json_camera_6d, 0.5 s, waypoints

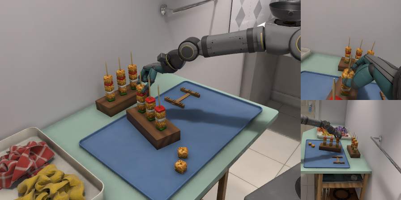R -30 -42 933, -48 86 17, -51 -43 74, 12, tips 13 22 104, 12 56 105, 6 37 53. Base. Camera 578, -5 -86 -51
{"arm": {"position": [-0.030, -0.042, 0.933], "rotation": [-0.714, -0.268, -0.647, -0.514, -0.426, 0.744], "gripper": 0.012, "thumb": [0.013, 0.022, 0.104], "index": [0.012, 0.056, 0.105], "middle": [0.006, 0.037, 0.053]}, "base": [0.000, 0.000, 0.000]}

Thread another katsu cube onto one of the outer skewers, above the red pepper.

{"arm": {"position": [-0.030, -0.043, 0.933], "rotation": [-0.716, -0.266, -0.645, -0.514, -0.424, 0.746], "gripper": 0.000, "thumb": [0.012, 0.024, 0.103], "index": [0.013, 0.054, 0.104], "middle": [0.006, 0.037, 0.053]}, "base": [0.000, 0.000, 0.000]}
